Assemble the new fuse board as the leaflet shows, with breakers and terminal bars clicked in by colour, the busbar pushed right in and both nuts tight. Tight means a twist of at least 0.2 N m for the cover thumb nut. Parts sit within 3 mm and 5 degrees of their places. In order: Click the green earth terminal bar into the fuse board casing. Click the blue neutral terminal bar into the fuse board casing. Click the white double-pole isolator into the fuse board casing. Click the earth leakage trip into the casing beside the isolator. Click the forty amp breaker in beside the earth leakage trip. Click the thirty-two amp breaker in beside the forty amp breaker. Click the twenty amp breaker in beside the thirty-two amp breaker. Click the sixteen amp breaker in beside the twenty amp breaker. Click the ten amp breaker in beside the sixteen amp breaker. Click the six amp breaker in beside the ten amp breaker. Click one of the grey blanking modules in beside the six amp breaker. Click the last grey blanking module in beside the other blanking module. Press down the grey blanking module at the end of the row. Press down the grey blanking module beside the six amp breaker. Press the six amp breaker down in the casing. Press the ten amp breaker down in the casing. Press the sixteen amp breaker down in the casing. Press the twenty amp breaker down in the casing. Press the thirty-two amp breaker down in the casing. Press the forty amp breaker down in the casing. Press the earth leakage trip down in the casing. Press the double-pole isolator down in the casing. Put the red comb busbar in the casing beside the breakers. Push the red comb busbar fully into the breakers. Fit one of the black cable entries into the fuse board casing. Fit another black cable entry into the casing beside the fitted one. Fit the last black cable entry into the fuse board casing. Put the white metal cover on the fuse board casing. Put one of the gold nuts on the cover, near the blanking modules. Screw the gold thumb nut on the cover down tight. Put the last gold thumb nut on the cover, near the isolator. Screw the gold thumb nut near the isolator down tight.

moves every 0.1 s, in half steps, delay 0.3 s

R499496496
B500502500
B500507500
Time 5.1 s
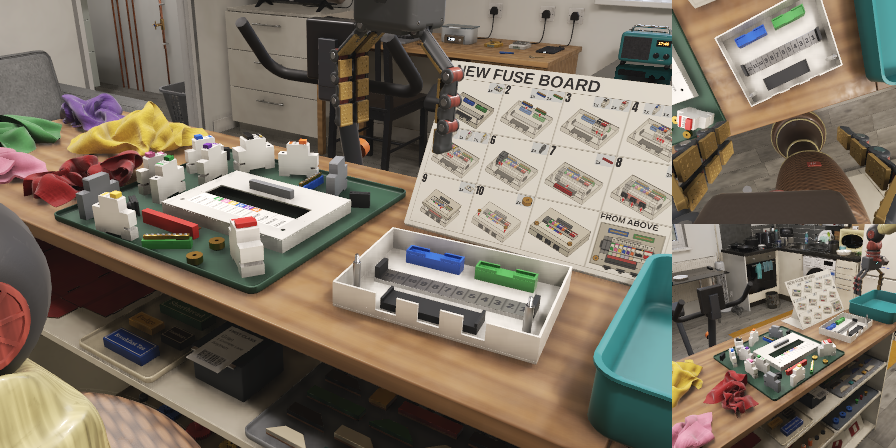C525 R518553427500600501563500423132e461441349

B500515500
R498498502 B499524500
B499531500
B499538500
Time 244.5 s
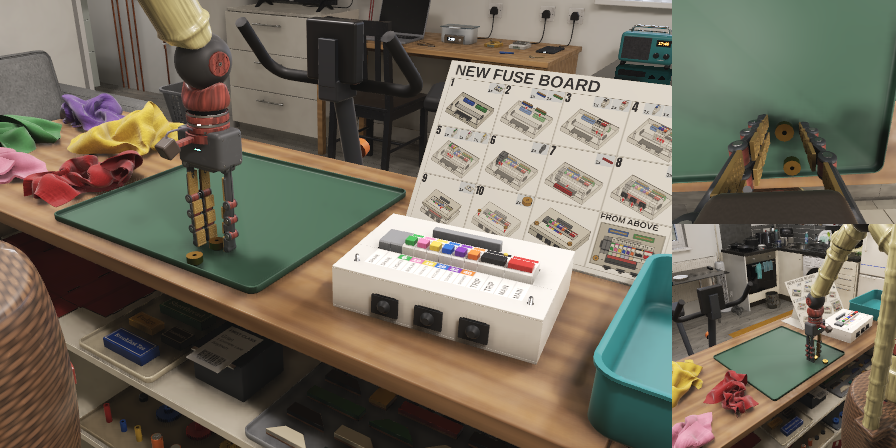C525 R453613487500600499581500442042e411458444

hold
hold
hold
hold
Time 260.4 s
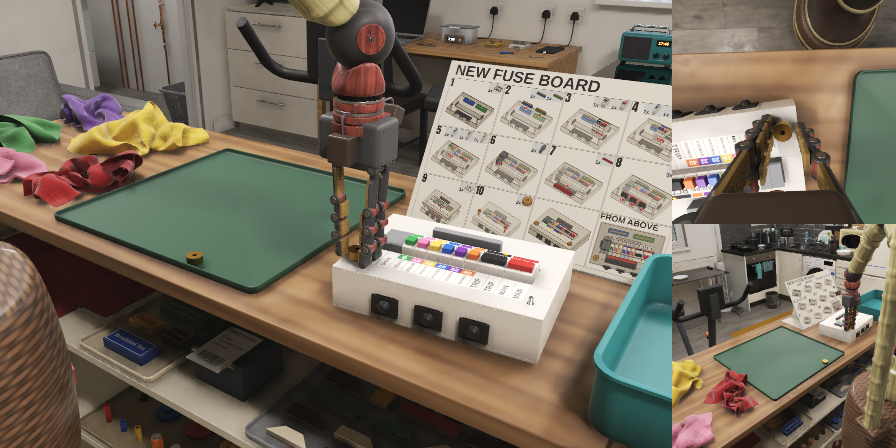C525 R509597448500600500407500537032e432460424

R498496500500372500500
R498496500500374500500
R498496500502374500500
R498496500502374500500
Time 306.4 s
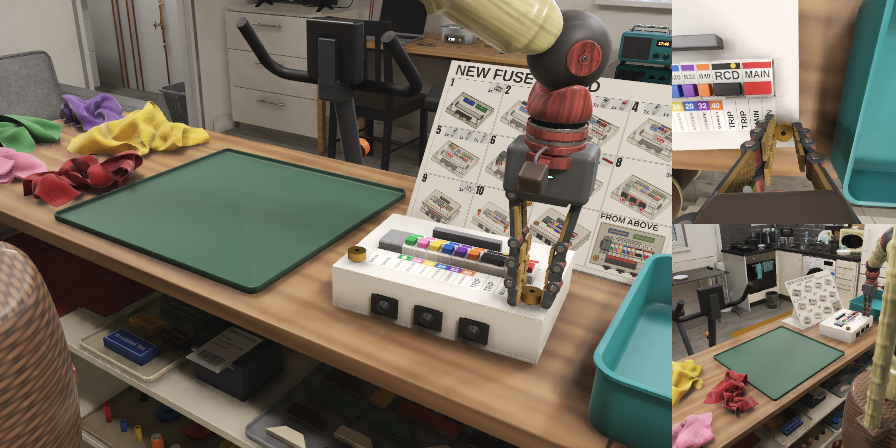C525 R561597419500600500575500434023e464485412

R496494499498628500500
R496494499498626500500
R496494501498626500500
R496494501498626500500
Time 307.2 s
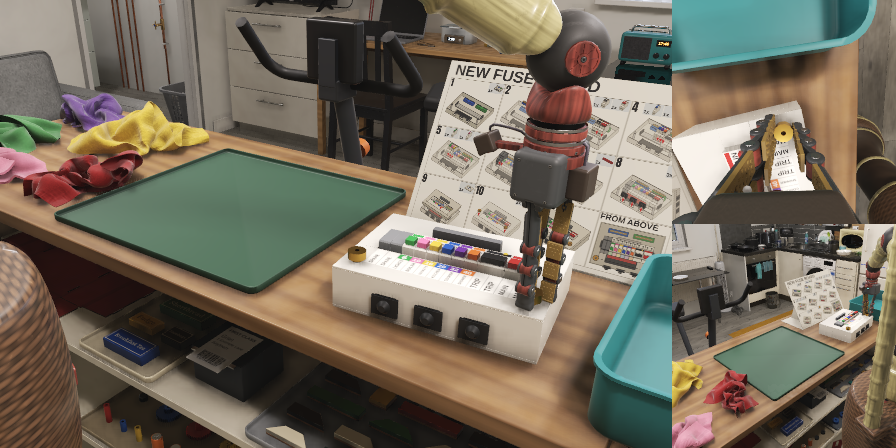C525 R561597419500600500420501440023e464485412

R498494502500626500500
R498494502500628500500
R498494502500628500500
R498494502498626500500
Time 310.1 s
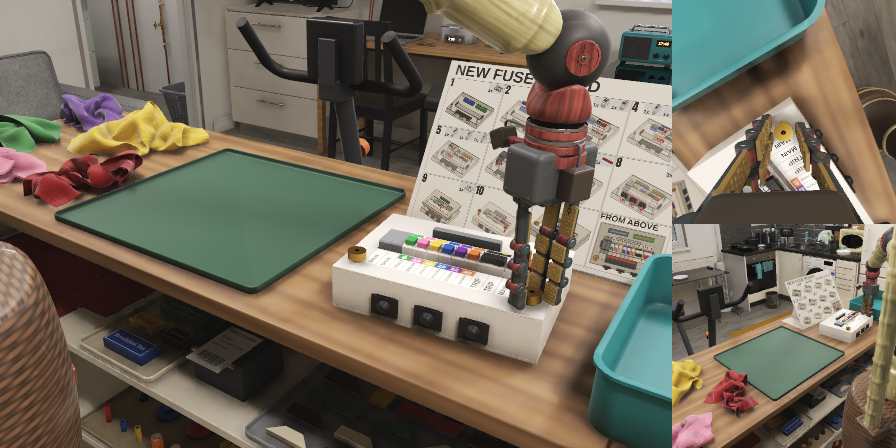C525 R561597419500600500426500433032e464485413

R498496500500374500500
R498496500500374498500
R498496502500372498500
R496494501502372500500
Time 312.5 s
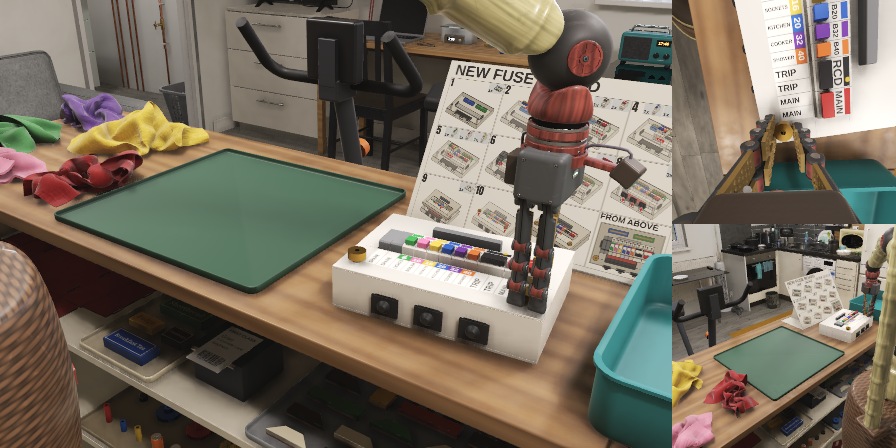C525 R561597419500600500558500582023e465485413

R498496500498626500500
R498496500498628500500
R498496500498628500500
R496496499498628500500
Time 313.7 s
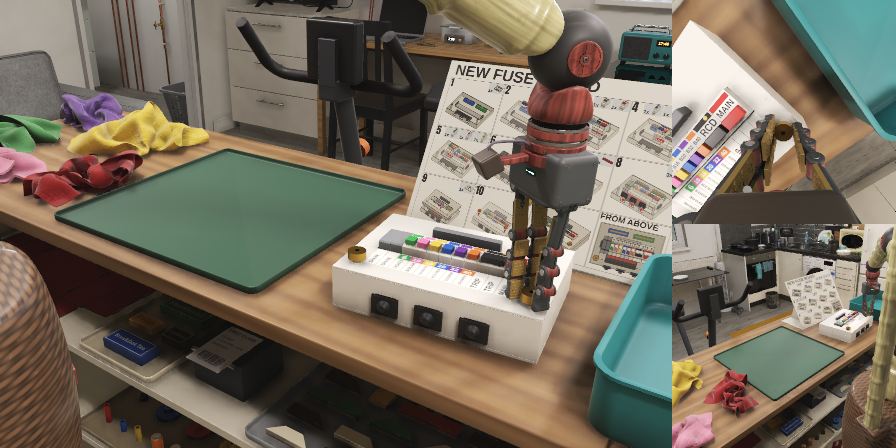C525 R561598419500600500508500400023e465485412

R496496501498628500500
R496496501498626500500
R496496501498626500500
R498496502498628500500
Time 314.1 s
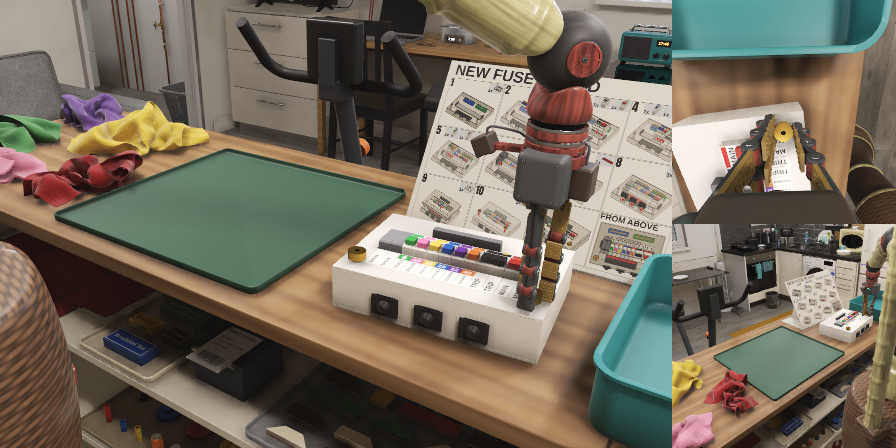C525 R561598419500600501427500432023e464485412

R498496502498628500500
R498496502498628500500
R498496502500626500500
R498496502500626500500
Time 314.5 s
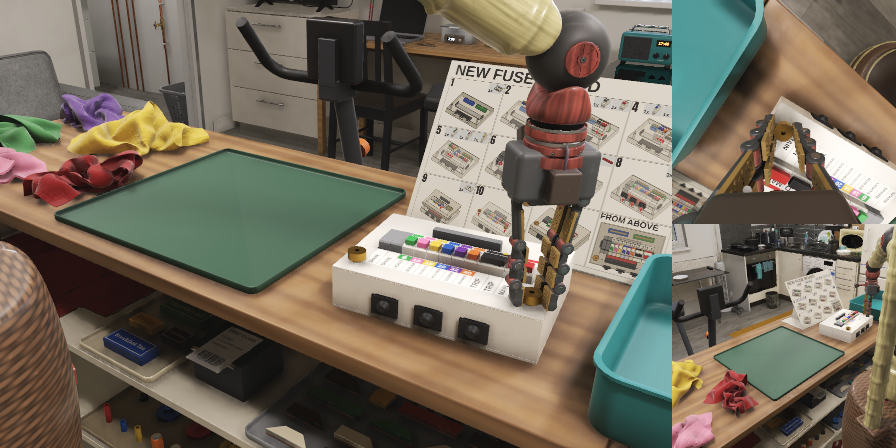C525 R561598419500600500403500525023e464485413

R498496502498628500500
R498496502498602500500
R498496502500554500500
hold
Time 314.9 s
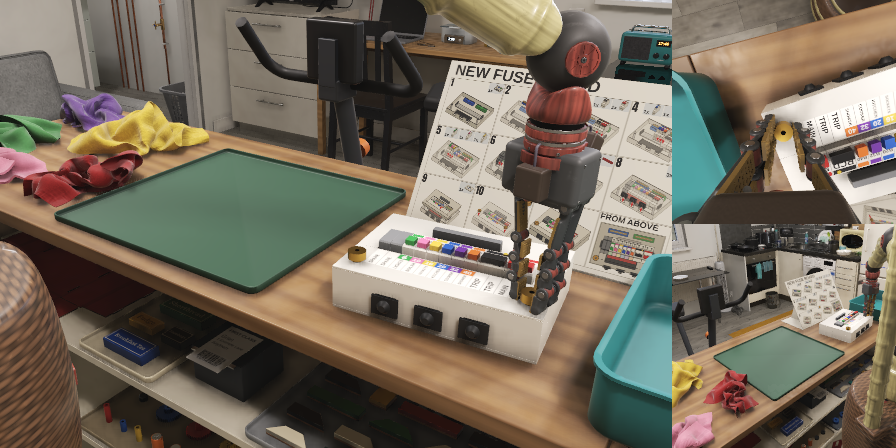C525 R561598419500600500458500591023e465485413

hold
R496496499500500500510
R496496499500500500509
hold
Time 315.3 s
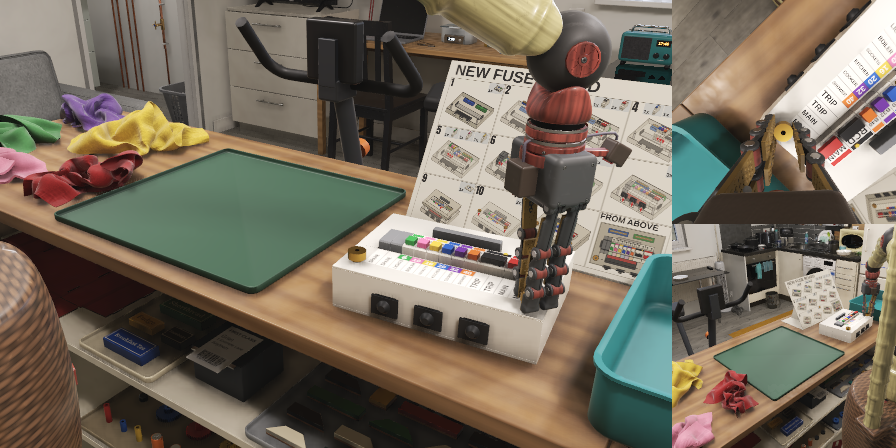C525 R561598419500600500470500595023e465485413

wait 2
R498494502
R498494502500492500500
R498496502500450500500
R496496499500404500500
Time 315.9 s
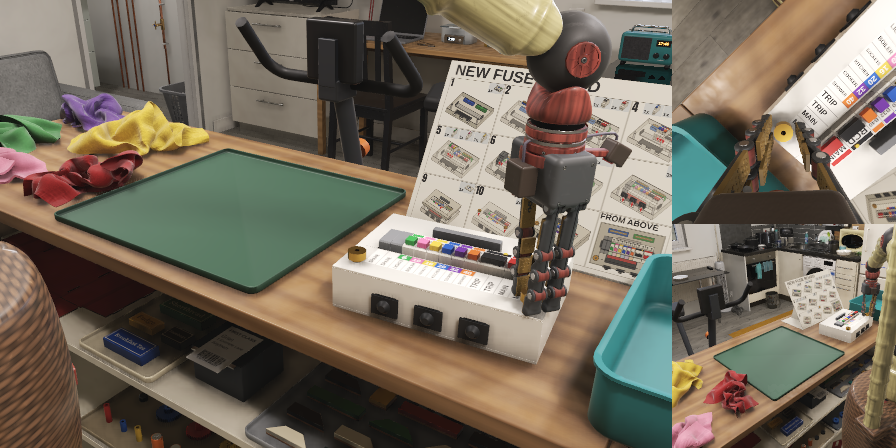C525 R561598419500600500470500595032e465485413

R496496499500378500500
R496496499502374500500
R496496499502372500500
R496496499502372500500
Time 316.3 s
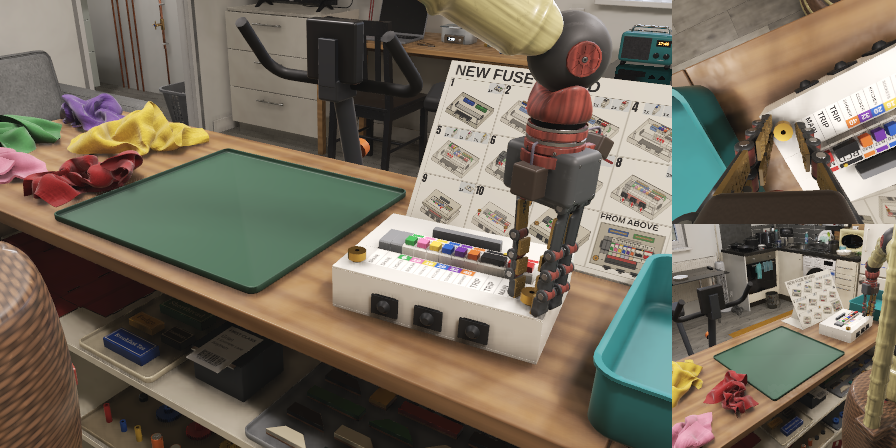C525 R561598419500600500425500566032e465485413

R496496499502372498500
R496496499502374500500
R496496499500374500500
R498496500500372500500
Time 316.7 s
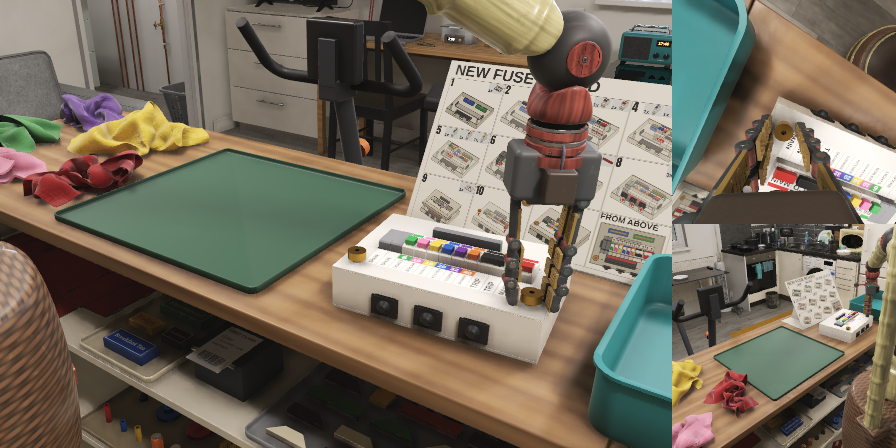C525 R561598419500600501404500471032e464485413

R498496500502372500500
R498496500502372500500
R498496500502374498500
R498496500500374498500
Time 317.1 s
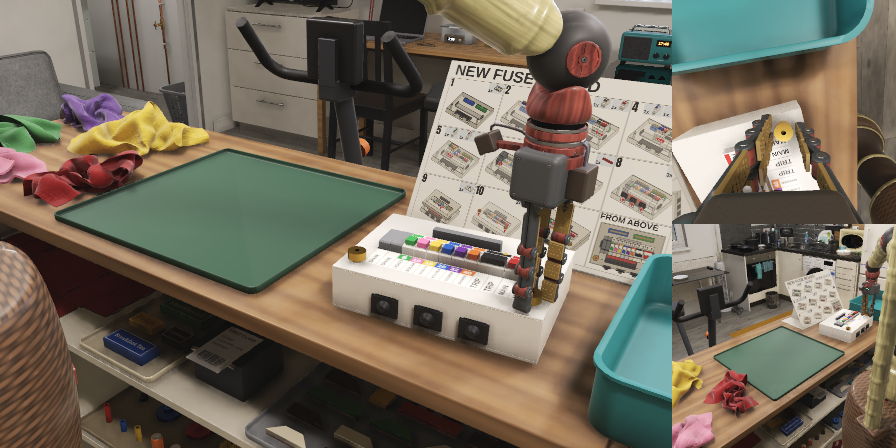C525 R561598419500600500452500412032e465485413

R498494500500372500500
R498496502500372500500
R498496502502372500500
R496496501502374500500
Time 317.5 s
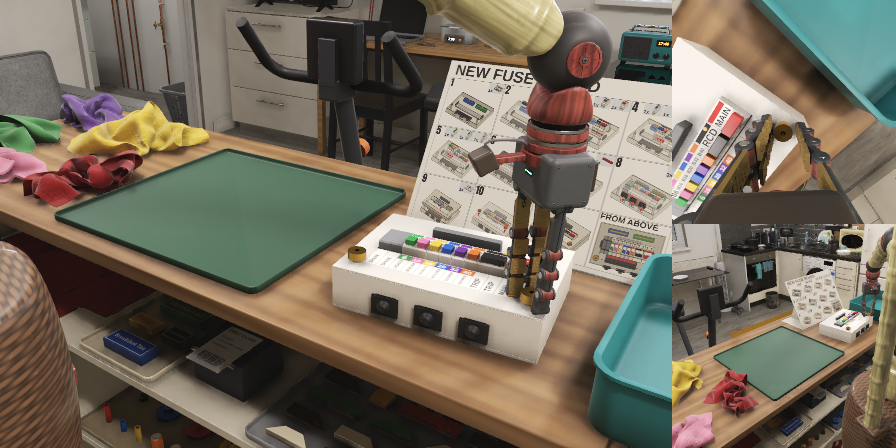C525 R561598419500600500538500408032e465485412

R498494502500374500500
R498496502500374498500
R498496502502372498500
R496496501502372500500
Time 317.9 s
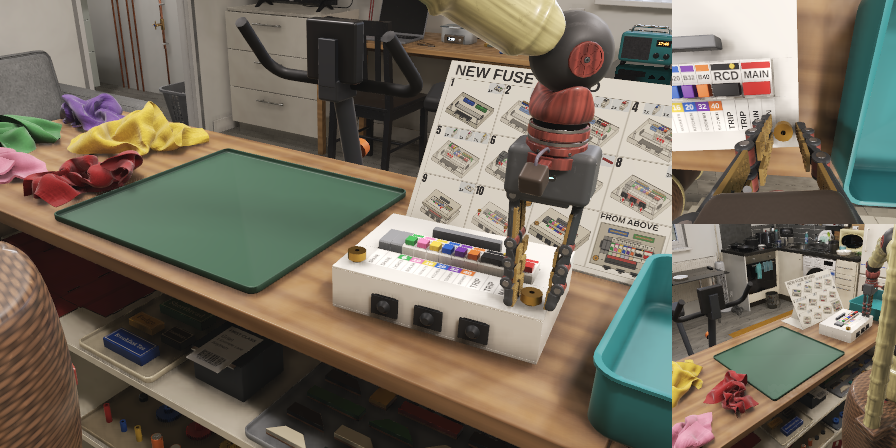C525 R561598419500600500596500472032e465486413

R496496501500372500500
R496496501500382500480
R496496501500422500500
hold
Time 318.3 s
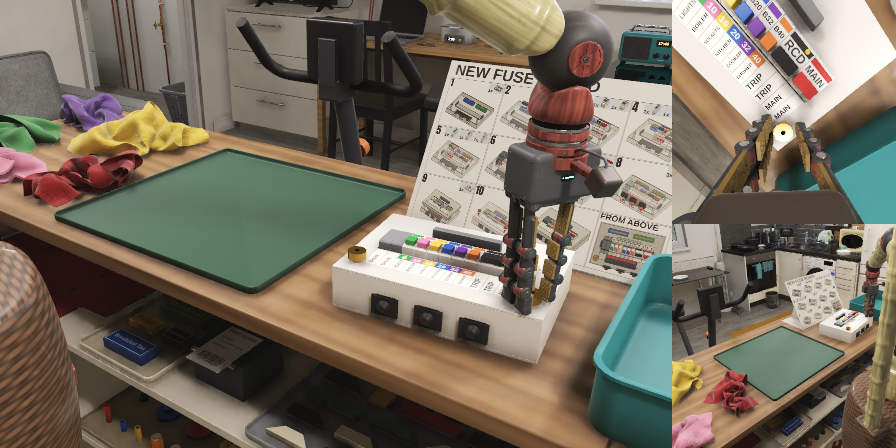C525 R561598419500600500582500557032e465486413

hold
hold
hold
hold
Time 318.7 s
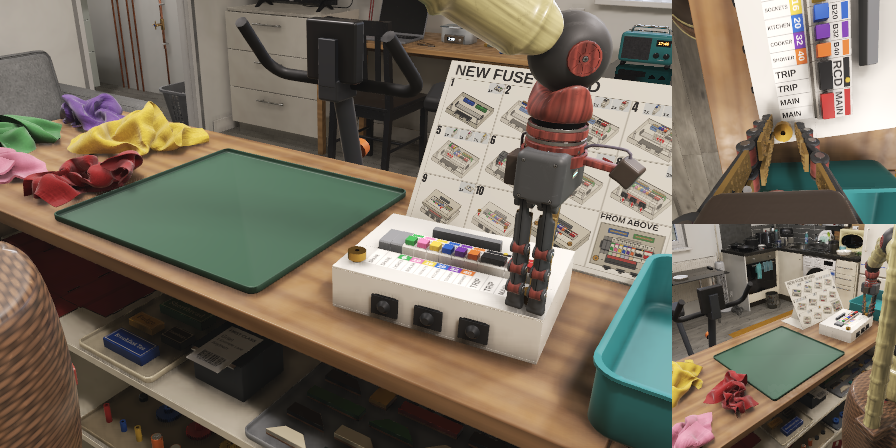C525 R561598419500600500558500582024e465486413

hold
R498496500500508498500
R498496500500548498500
R498496500500594500500
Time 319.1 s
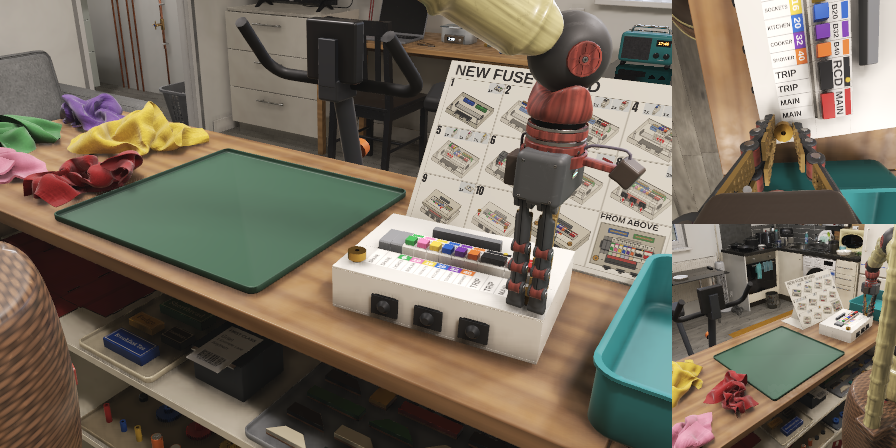C525 R561598419500600500558500581023e465486413

R498496500500620500500
R498496500498624500500
R498494500498626500500
R498494500498626500500
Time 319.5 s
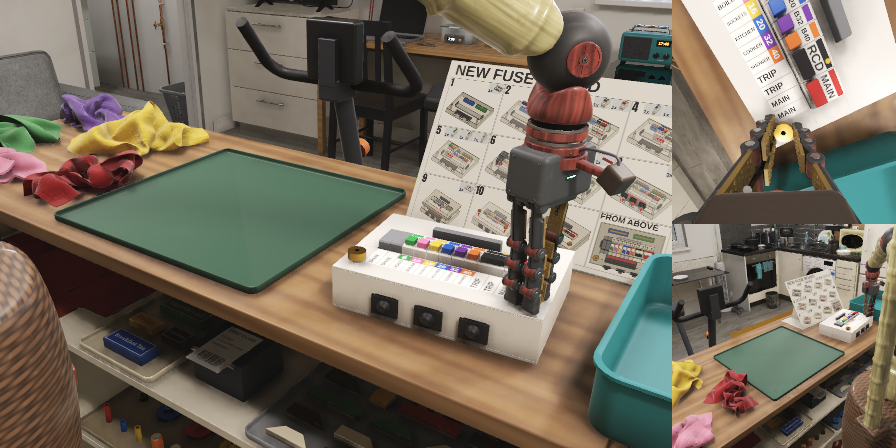C525 R561598419500600501592500540023e465486413

R496494499498626500500
R496494499498626500500
R496494499500626500500
R496494499500626500500
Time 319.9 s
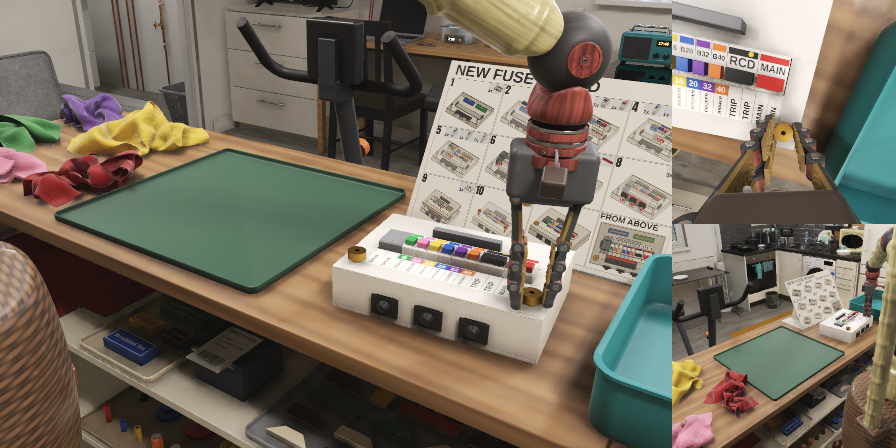C525 R561598419500600500589500455023e465485413

R496494499498624500500
R496494499498626500500
R496494501498626500500
R496494501498626500500
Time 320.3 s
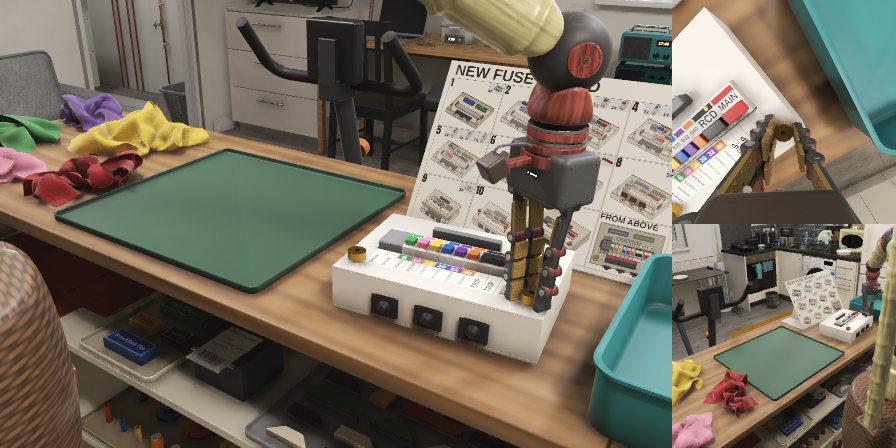C525 R561598419500600500512500401023e465485412

R496494501498626500500
R498494500498622500500
R498494498500596500500
R497494497500566500500
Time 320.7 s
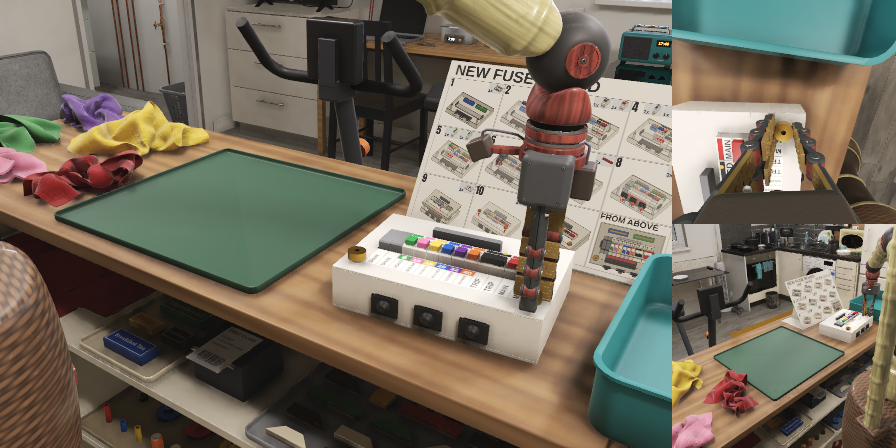C525 R561598419500600500440500420023e464485413

R496494499500548500500
R496494501498540500500
R496494501498540500500
R498494502500542502500
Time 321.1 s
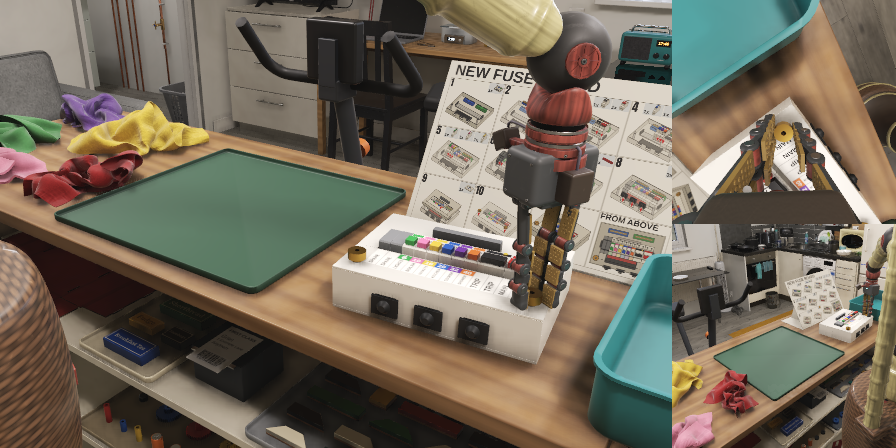C525 R561598419500600501408500461023e464485412

R498494500500542500500
R498494500500540500500
R496494499500538500500
R496494499500538500500
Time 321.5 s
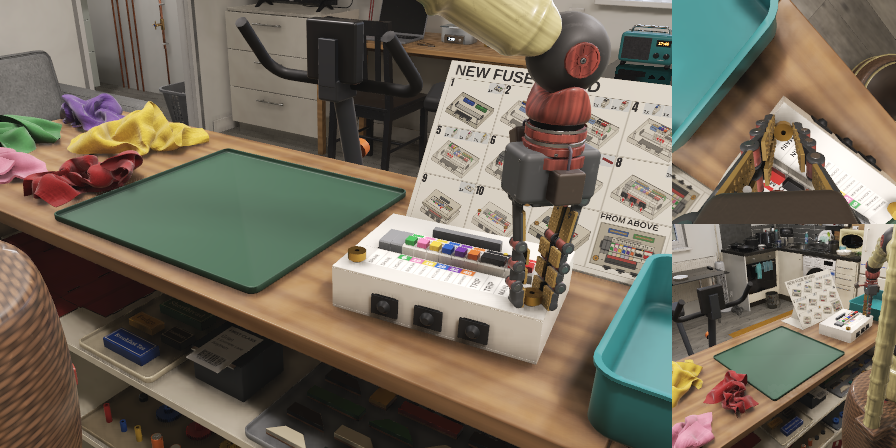C525 R561598419500600500401500488023e464485413

R496494499498536500500
R497494497498536502500
R494494499500532502500
R494494499500526500500
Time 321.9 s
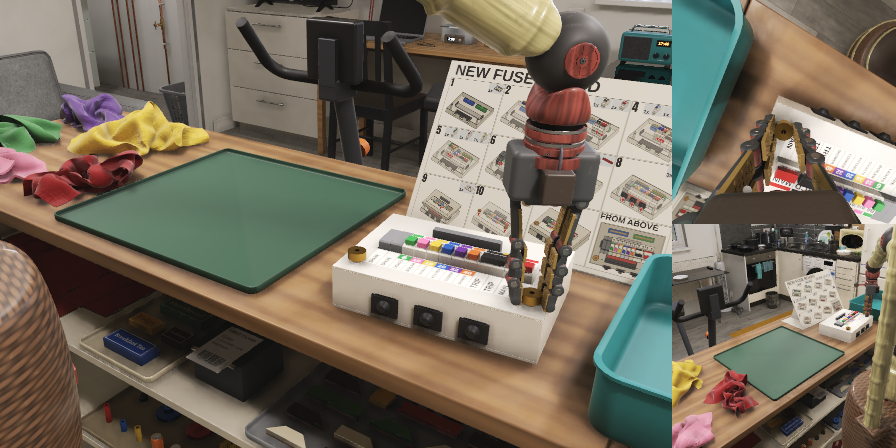C525 R561598419501600500401501513023e464485413

R495494497500518500500
R495494497500514500500
R494494499500510502500
hold
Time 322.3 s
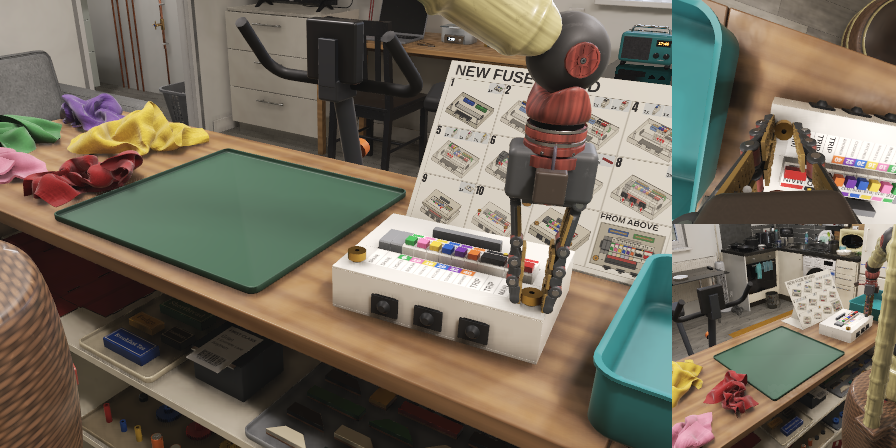C525 R561598419500600501404500529024e464485413

hold
R494494499500510500500
R494494499500520500500
R494494499500524500500
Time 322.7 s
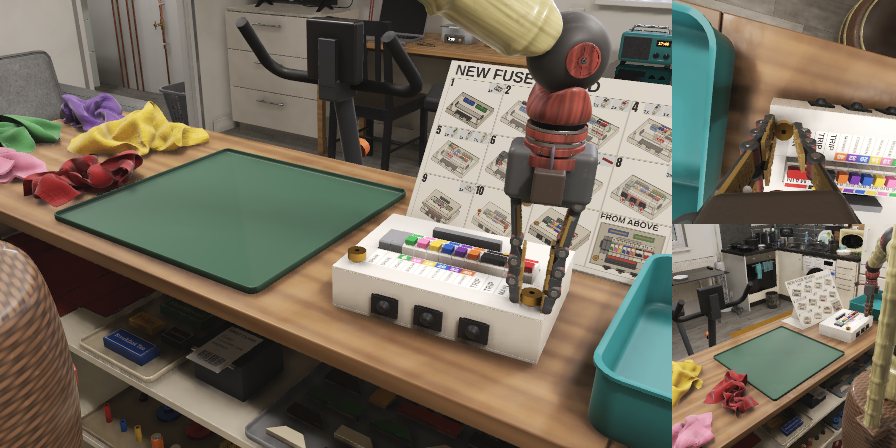C525 R561598419500600501406500533023e464485413

R494494499498522502500
R494494499498518502500
R494494499500512500500
R494494499500508500500
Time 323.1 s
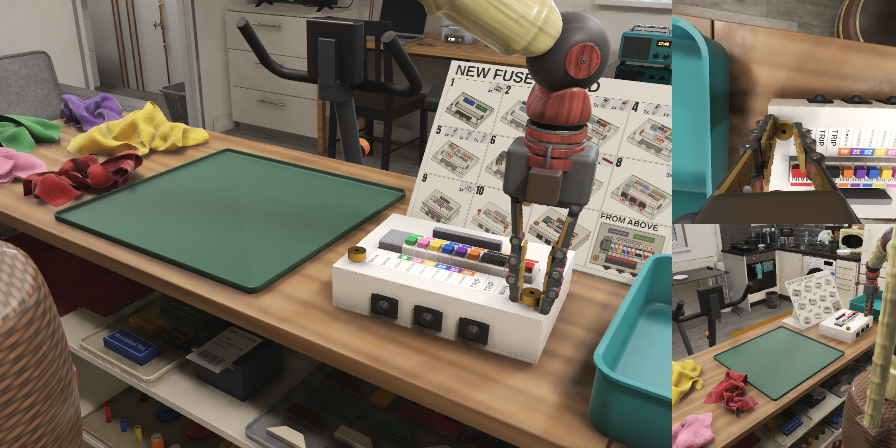C525 R561598419500600500411500545023e464485413

hold
hold
R494494499500510502500
R494494499500520502500
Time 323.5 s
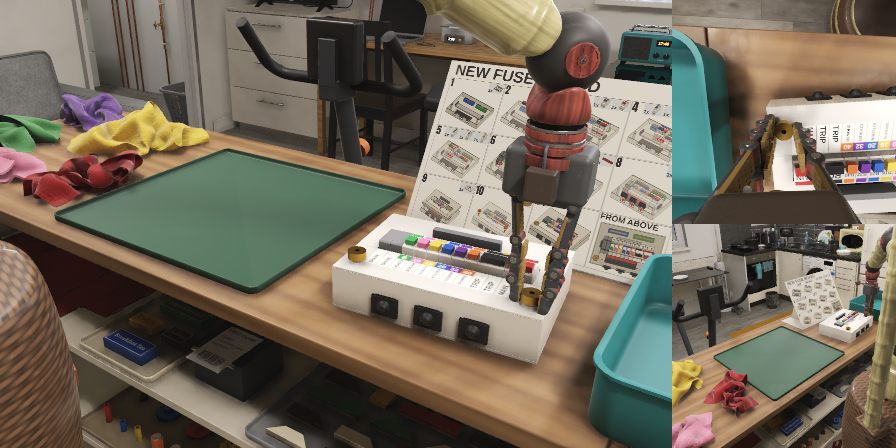C525 R561598419501600500414500550023e464485413

R494494499500524500500
R494494499500522500500
R494494499500518502500
R494494499500514502500
